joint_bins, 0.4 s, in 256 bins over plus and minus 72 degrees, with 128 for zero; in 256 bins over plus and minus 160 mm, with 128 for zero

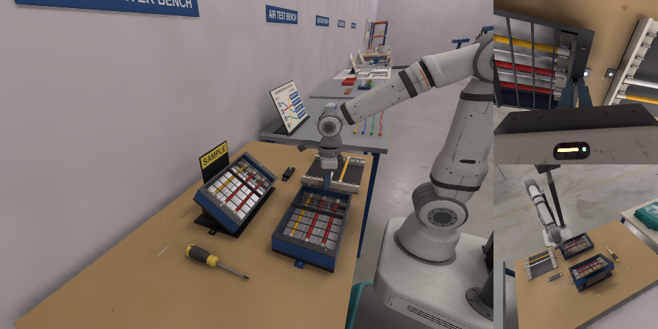R joints -9 -7 130 0 58 167, 372 49 73, -2 0 -100, 36 -93 -1, 8. Torso joints 345. Base. Camera 186 752 532, 53 -71 -46, -82 -56 -8

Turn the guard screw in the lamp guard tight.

128 128 128 128 128 129 41 128 128 128 128
